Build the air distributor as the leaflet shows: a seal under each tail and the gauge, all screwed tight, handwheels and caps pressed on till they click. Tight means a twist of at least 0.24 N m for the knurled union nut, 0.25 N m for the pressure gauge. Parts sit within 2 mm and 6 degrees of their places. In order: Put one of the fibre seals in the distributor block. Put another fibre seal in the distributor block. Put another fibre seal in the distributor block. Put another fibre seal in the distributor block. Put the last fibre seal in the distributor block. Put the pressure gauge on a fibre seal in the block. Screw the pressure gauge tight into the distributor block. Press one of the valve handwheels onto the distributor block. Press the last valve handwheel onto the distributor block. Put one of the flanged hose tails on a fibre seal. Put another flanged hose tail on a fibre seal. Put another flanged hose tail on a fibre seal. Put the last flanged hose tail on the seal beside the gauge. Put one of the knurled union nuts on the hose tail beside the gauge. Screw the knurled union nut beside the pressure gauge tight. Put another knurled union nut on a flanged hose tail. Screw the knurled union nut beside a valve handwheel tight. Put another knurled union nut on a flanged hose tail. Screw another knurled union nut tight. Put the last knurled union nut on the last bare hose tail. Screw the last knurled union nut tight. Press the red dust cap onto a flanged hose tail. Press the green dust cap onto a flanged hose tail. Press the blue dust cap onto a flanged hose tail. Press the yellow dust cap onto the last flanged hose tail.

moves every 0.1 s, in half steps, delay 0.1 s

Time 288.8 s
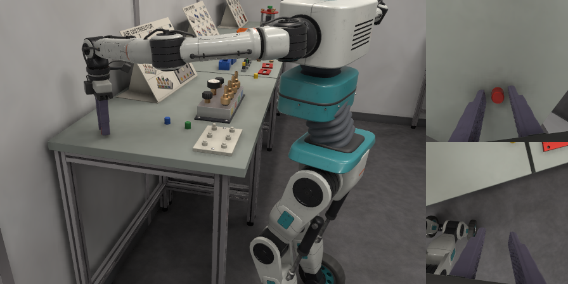C526 R593599674500600500563500578040e665554669 L414636540500600499545500410036e473560494

hold
hold
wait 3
L506482502
L514464508502500499500
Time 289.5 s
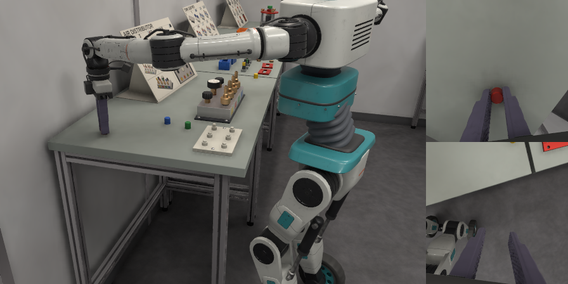C526 R593599674500600500563500578040e665554669 L415636540500600499545499410020e473560494

L538454521
L565456534
L580460542
L585466546
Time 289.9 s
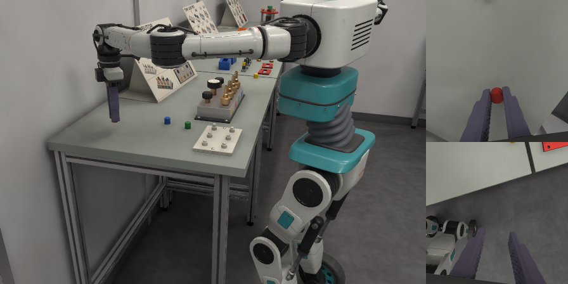C526 R593599674500600500563500578040e665554669 L425626546499600500544501410020e474556489

L587470546e499486496
L589472547e499486504
L589474547e497490512
L588474549e495492517
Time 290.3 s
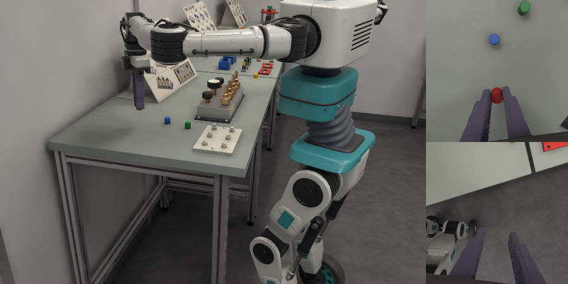C526 R593599674500600500563500578040e665554669 L443619556499600500545501410020e474554487

L588474549e496488524
L589476547
L587474546
L589474547
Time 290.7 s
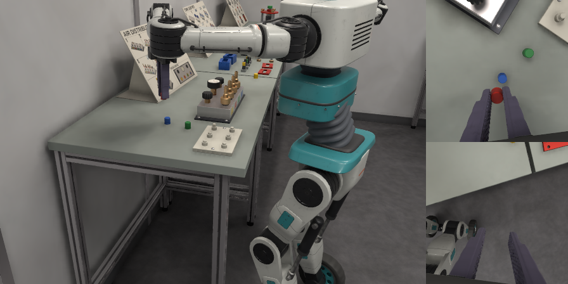C526 R593599674500600500563500578040e665554669 L465613569499600500545501411020e473551494

L589474547
L586474548e497484557
L586476548e499480558
L587476546e502478561
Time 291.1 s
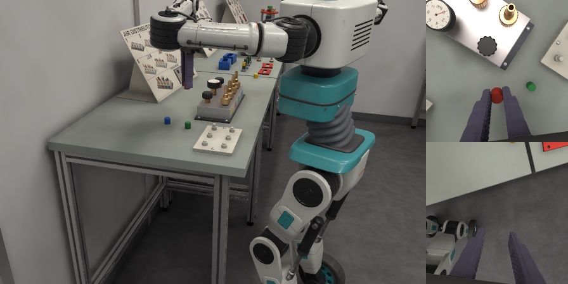C526 R593599674500600500563500578040e665554669 L482608578500600500545500410020e472549502

L589474547
L589476547
L586478548
L585480546
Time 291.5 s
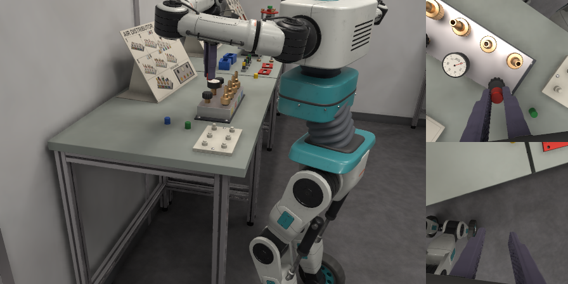C526 R593599674500600500563500578040e665554669 L501602589500600500545500410020e473544517

L578484542
L565494534
L540506521
L514514508
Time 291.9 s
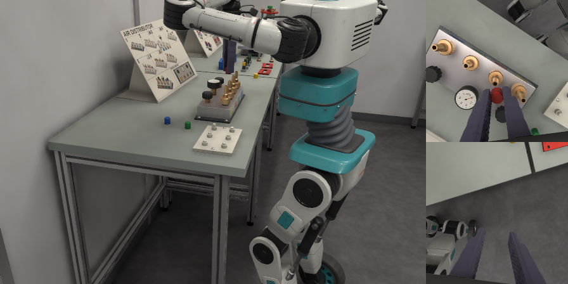C526 R593599674500600500563500578040e665554669 L516600598500600500544500410020e477541533

L501510502
hold
L500500500
hold
L500502500
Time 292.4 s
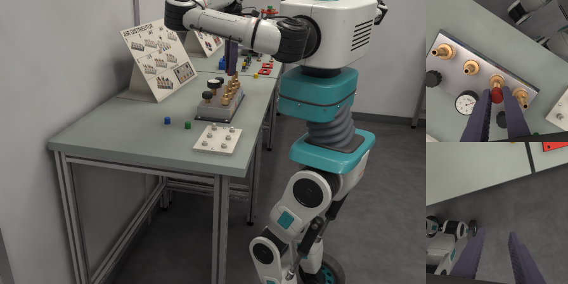C526 R593599674500600500563500578040e665554669 L517602598500600500545500410020e477542535

L499514502
L499528502e499508502
L499530502e499508502
L500524500
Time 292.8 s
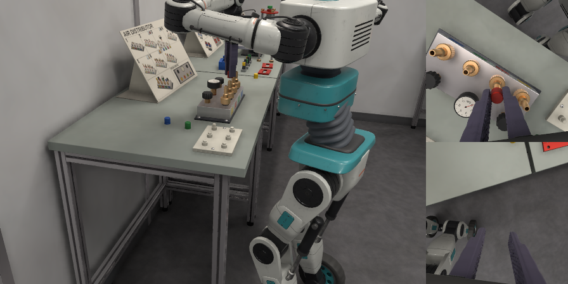C526 R593599674500600500563500578040e665554669 L517605598500600500545500410020e477544535

L500522500
L500522500
L500520500
L500518500
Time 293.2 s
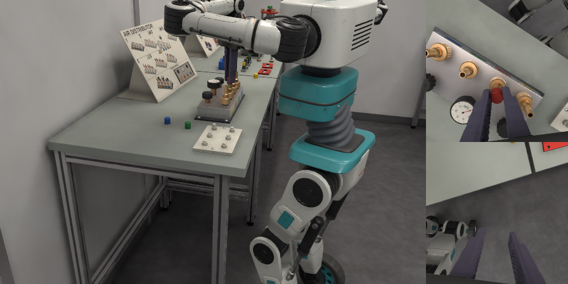C526 R593599674500600500563500578040e665554669 L517610599500600500545500410020e477546535

L500512500
hold
hold
L502508501
L502506501500500500515
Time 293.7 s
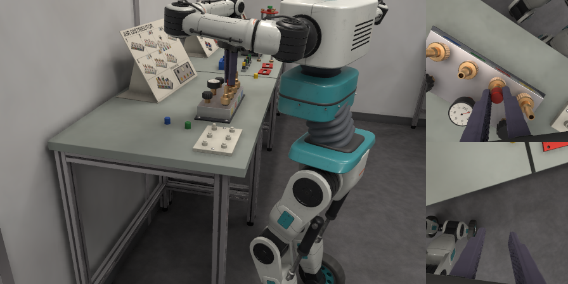C526 R593599673500600500563500578040e665554669 L517611598500600500545500410020e477547535

hold
hold
L500502500
L500496500
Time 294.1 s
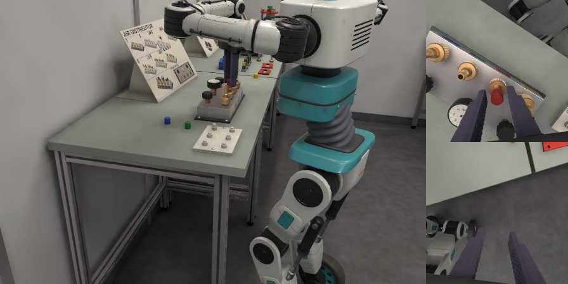C526 R593599674500600500563500578040e665554669 L517612599500600500544500410035e477547535

L500480500
L497464497500500500503
L484452483
L470450465
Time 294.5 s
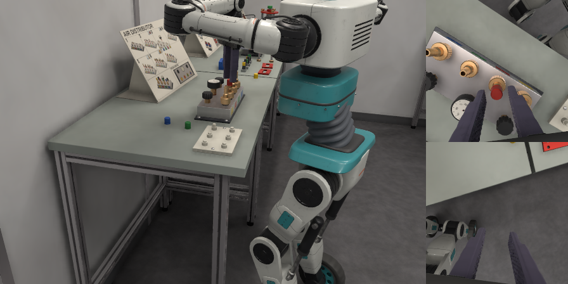C526 R593599674500600500563500578040e665554669 L516606598500600500544500410038e477545535

L454474446
L444506433e477506415
L438526429e480516405
L438534429e486520405
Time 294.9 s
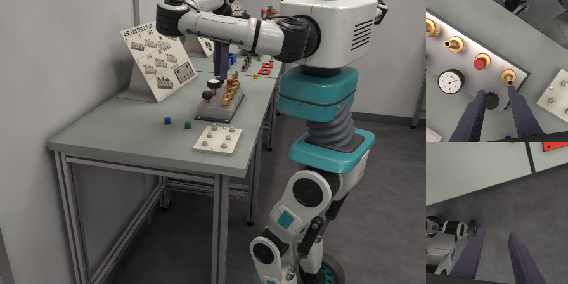C526 R593599674500600500563500578040e665554669 L504604583500600501545501410038e472545515

L440538430
L442540430
L442542430
L442544432
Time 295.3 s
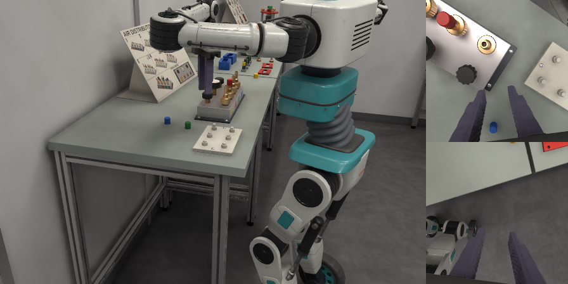C526 R593599674500600500563500578040e665554669 L493612569500600501544501410038e472549500

L446548438
L453548446
L467542462
L481534478
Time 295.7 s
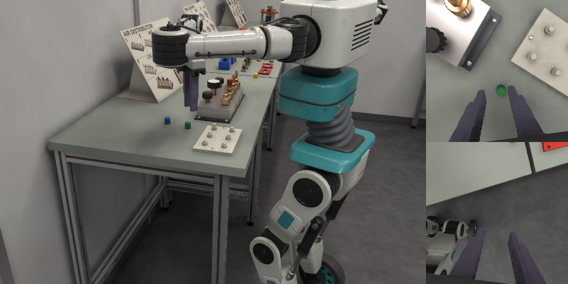C526 R593599674500600500563500578040e665554669 L482622556500600500544500410038e476554482

L492518492
hold
L500500500
hold
L500502500
L502514501
